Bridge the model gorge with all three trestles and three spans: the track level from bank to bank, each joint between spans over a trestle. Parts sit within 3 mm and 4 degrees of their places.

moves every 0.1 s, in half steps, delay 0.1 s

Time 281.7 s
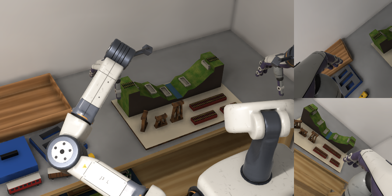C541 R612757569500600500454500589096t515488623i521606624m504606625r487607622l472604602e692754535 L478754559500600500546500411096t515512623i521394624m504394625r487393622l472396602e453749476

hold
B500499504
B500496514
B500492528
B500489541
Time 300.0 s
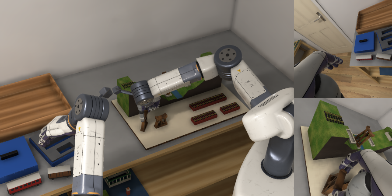C541 R508826605500600500527500596044t516519624i524577625m507577625r490540563l479539557e579750587 L450754490500600500588500453096t515512623i521394624m504394625r487393622l472396602e476749407

Rr500500497
Rr500500497l500500498
Rt501515497i500493499r500501497l500500498
R500490500
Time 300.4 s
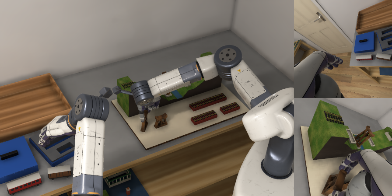C541 R508826605500600500527500596043t515518624i523576625m506576625r490540560l479539554e579750587 L450754490500600500588500453096t515512623i521394624m504394625r487393622l472396602e476749407

R500474502m500493499r500501498l500501498
R505446507500498500500
R512420515498494500500
R522402530498488500500r499501499l500501499
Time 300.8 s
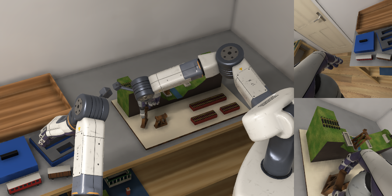C541 R509820606500600500526500597043t515518624i524576625m506576625r490541557l479540552e581748588 L450754490500600500588500453096t515512623i521394624m504394625r487393622l472396602e476749407

R536402548500482500500e568460514
R548414567500478500500e583468516
R558428580500474500500r500502499l500501500e593480517
R563444589500470500500
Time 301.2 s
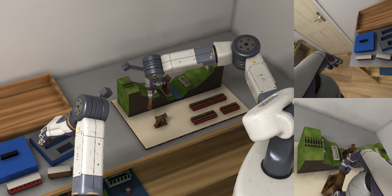C541 R516802615500600500514500599043t515518624i524576625m506576625r490541557l478541551e593741590 L450754490500600500588500453096t515512623i521394624m504394625r487393622l472396602e476749407

R566454595500466500500
R568466597500466500500
R570472596500466502500
R572482598502466502500
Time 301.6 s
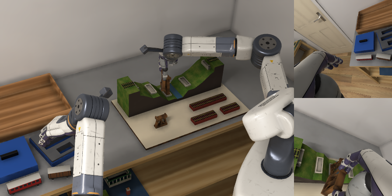C541 R528794633500600499493501600043t515518624i524576625m506576625r490543556l478542551e611742593 L450754490500600500588500453096t515512623i521394624m504394625r487393622l472396602e476749407

R572488600502466500500
R570500600502466500500
R570514598500466500500
R563536589500468500500e534522498
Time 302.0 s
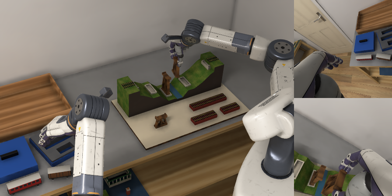C541 R542792652500600499470501595043t515518624i524576625m506576625r490543556l478542551e624747593 L450754490500600500588500453096t515512623i521394624m504394625r487393622l472396602e476749407

R556560578502472500500
R539574556502480500500
R524576533502488500500
R508562513
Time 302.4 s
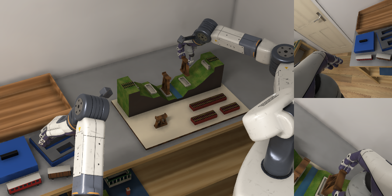C541 R552803665500600499455501589043t515518624i524576625m506576625r490543556l478542551e629752593 L450754490500600500588500453096t515512623i521394624m504394625r487393622l472396602e476749407

R502548502
R500528498
hold
R500504500
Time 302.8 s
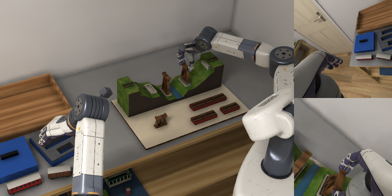C541 R552812666500600500454500589043t515518624i524576625m506576625r490543556l478542551e629754594 L450754490500600500588500453096t515512623i521394624m504394625r487393622l472396602e476749407

hold
hold
R500504502
R500508502
R500510502
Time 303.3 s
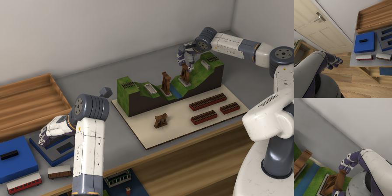C541 R552812666500600500454500589043t515518624i524576625m506576625r490543556l478542551e629755594 L450754490500600500588500453096t515512623i521394624m504394625r487393622l472396602e476749407

R500510500
R500510500
R500512500
R502510500
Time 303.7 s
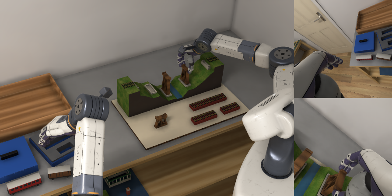C541 R552814666500600500454500589043t515518624i524576625m506576625r490543556l478542551e628755594 L450754490500600500588500453096t515512623i521394624m504394625r487393622l472396602e476749407

R500510500
hold
hold
hold
